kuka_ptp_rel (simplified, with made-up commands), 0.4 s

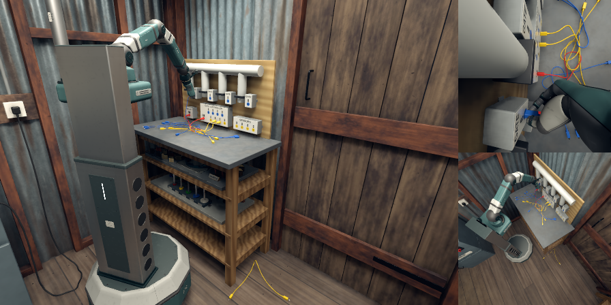R joints 0 60 72 20 153, 802 -2 1068, 85 27 -45, -34 -36 -87, 0, tips 12 39 123, 16 61 126, 7 45 63. Torso joints 844. Base. Camera -915 -795 1325, 90 26 -35, 29 -96 1

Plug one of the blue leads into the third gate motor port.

PTP_REL {A1 0.13, A2 -2.32, A3 3.86, A4 -1.33, A5 -0.15}
GRIP(15.8)
SET_thumb({thumb_x 0.9, thumb_y -15.9, thumb_z 2.3})
SET_index({index_x -1.3, index_y 13.5, index_z 1.7})
SET_middle({middle_x 0.0, middle_y -1.5, middle_z 3.6})
SET_base({forward 0.4, left 0.0, turn_left -0.04})
